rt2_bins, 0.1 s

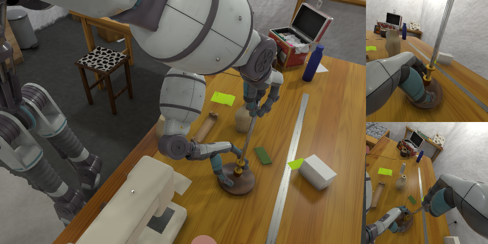R 736 -3 1116, 0 0 -100, 64 77 0, 0, tips 18 50 152, 31 59 152, 6 67 154. L 735 -5 818, 68 -26 -68, -48 -87 -15, 64, tips 22 -16 153, 30 -100 155, 6 -101 155. Base. Camera 657 -584 1602, -14 70 -70, 97 23 3

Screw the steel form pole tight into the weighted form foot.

0 128 128 128 128 128 128 255 127 121 130 129 135 130 128 133 129 128 128 128 128 128 128 108 128 128 128 128 128 128 128 128 128 128 128 128
